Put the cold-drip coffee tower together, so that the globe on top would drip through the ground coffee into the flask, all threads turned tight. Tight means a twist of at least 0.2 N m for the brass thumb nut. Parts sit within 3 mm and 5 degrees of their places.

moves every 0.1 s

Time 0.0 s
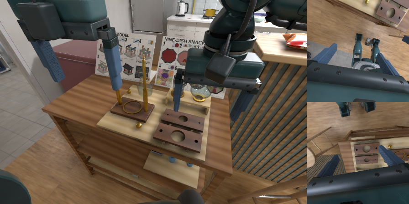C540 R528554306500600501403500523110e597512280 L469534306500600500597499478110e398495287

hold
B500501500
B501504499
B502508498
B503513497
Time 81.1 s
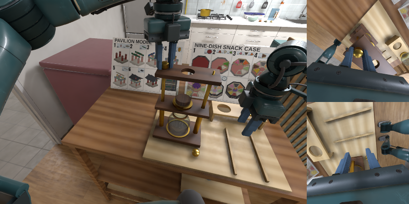C540 R569584319500600501477501403043e618520263 L508548349501600499595500532026e442511319

L501499500500524500500
L501499500500515500500
L501500499500508500500
hold
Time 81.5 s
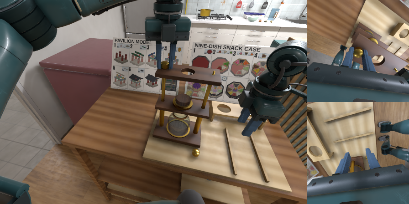C540 R569584319500600501477501403043e618520263 L508548349500600499600500502025e442512319

hold
L501500499500501500518
hold
hold
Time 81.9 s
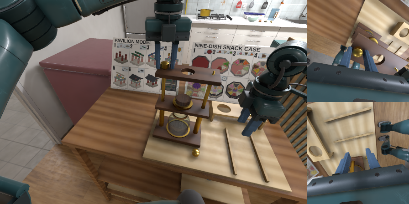C540 R569584319500600501477501403043e618520263 L508548349500600499600500501037e442512319

L499500500
hold
hold
hold
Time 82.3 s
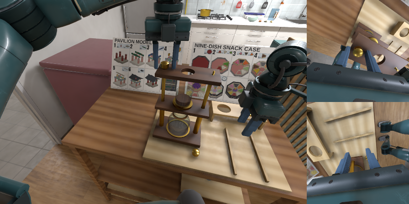C540 R569584319500600501477501403043e618520263 L508548349500600499600500501043e442512319

R494506499504490500500 L500492500
R487512498507478499500 L500484500
R480519497511466497500e500504502 L497477501e502487494
R474524497515457494500e498505505 L490476502e497481491
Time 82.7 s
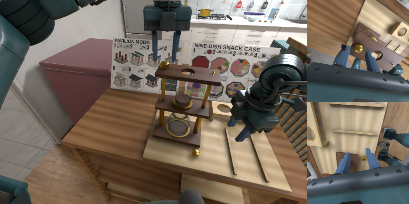C540 R563590318501599513515513402043e619521263 L507541349500600499600500501043e443509318

R471526497516453491500e496507508 L476484505e484487492
R470525497516452489500e493507512 L464497508e471499496
R470525496516452485500e489506517 L457513510e462509499
R470524495516453482500e484505522 L457525511
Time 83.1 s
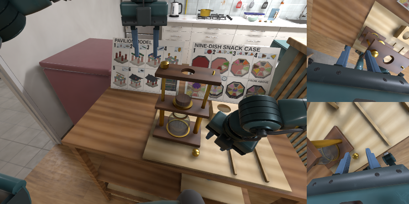C540 R551600317502594535572523435043e615524269 L494540352501600499600499501043e432507316

R471524496516456480500e477506527 L463530510
R474524498515460480500e474507528 L470528508
R482521500512469483500e479509522 L479522506
R490516503508480488500e485508515 L487514504
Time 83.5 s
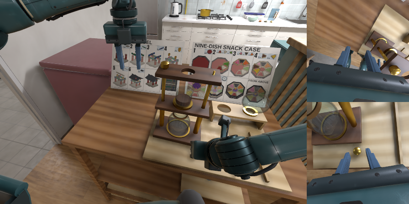C540 R540610316501584555599505491043e606527280 L481552356501600499600499501043e420513315

R497509503504490494500e492504507 L494507502
R500503501
hold
hold
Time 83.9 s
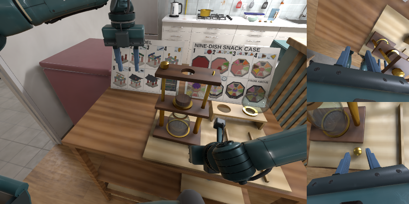C540 R539612317500582558600500500043e604528282 L479554356500600499600500501043e418514315

R499507504500501500500
R498514507
R498516506
R499514505
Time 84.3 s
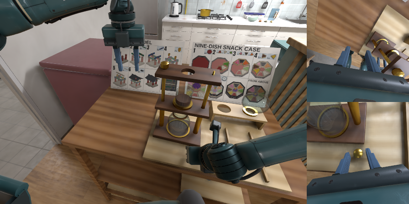C540 R539618319501582558600500499043e602532283 L479554356500600499600500501043e418514315

R500509503501500500500
hold
hold
R500500500500500500460
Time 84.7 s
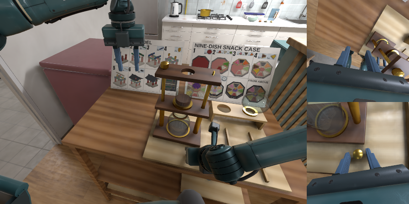C540 R539619319501581558600500499043e602534284 L479554356500600499600500501043e418514315

R500500500500500500460
R500500500500500500460
hold
hold
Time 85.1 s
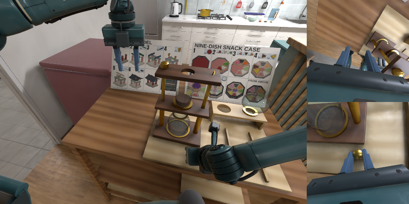C540 R539619319501581558600500499025e602534284 L479554356500600499600500501043e418514315

hold
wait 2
R500492500e500491499
R500483500500499500500e500483497
R499472500499496499500
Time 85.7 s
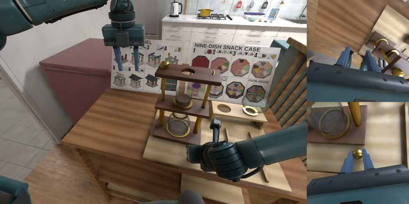C540 R539614319500581558600499500025e602531283 L479553356500600499600500501043e418514315

R499462500498493499500
R499453499498491500500e512461478
R498448498498489500500e511458473
R498446498498488500500e510460469
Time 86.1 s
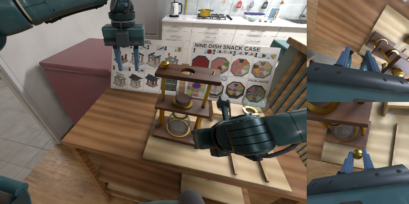C540 R538594319493583555599499515025e606515275 L479553356500600499600500501043e418514315

R497445497498488500500e510465467
R498445497499488500500e509472467
R498445497499488500500e510478468
R498445499499488500500e510485471
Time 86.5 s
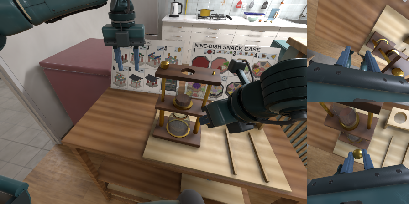C540 R537570317483584551595499532025e611502260 L479553356500600499600500501043e418514315

R498446502500487500500e509491476
R500447509500486500500e508497484 L500500500
R503449516500485501500e505501493
R506456527501485501500
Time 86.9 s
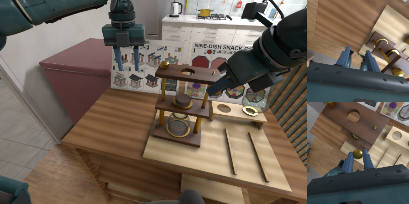C540 R538547322472584547586500551025e614500253 L479553356500600499600500501043e418514315

R508465536502486501500
R509477539502487501500
R508488536502488501500
R506498527502490501500
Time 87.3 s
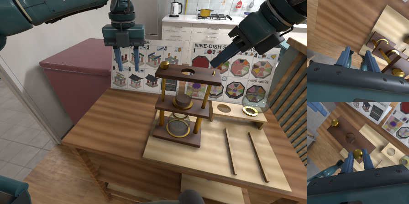C540 R541539336464583543576500565025e613504259 L479554356500600499600500501043e418514315

R504504517502493500500
R502504508
R500501502501499500500
hold
hold
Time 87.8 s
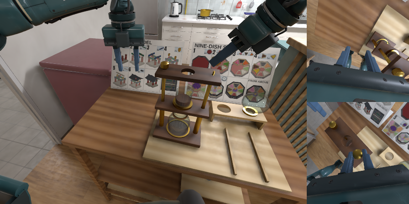C540 R542540341461582542572499570025e613507262 L479554356500600499600500501043e418514315

R501504500
R502508499
R502510499
R502509499
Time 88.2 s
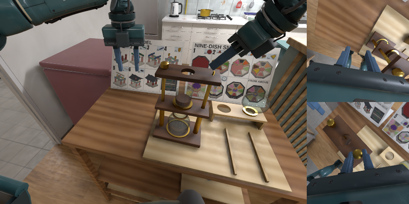C540 R543543341461582542572499570025e614508262 L479554356500600499600500501043e418514315

R501508500
R501507500e500500499
R500507500e500500499
R500505500e501501500
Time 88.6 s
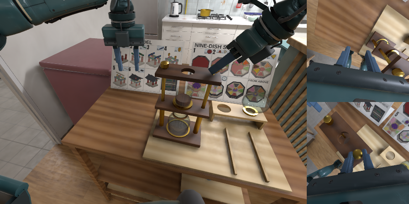C540 R543546341461582542572499570025e614508261 L479553356500600499600500501043e418514315

R500503500e501501500
hold
hold
hold
R500501500500500500518
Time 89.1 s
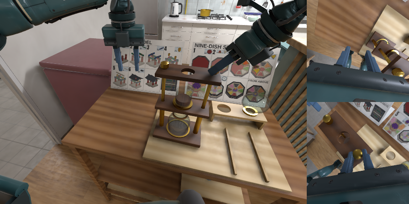C540 R543547341461582542572499570025e614509262 L479553356500600499600500501043e418514315

hold
hold
hold
hold
hold
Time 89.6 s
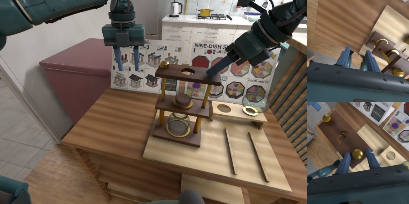C540 R543547341461582542572499570043e614509262 L479553356500600499600500501043e418514315

R500500500497500498500
R501501500493500493500
R500501500490500489500
R500501500488500488500
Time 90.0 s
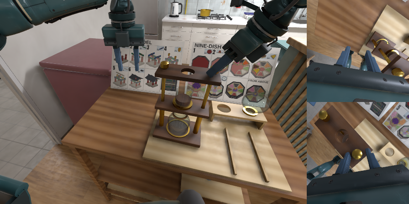C540 R543547341466587536572499570043e610506265 L479553356500600499600500501043e418514315

R500500500488500489500
R500500500489500489500
R500501499491488486500
R500501499494467483500
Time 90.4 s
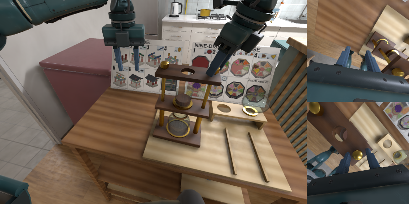C540 R543547340484597517566498575043e599502273 L479553356500600499600500501043e418514315

R500501500494451483500e474501519
R501501500493446484500
R501501500494445488500
R500500500497444494500
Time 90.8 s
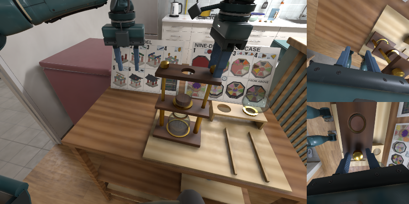C540 R544548340500600502496498600043e589504280 L479553356500600499600500501043e418514315

R500500500499444498500e500506504
R501500500500445500500
R500500500500445500500
R500500500500445500500
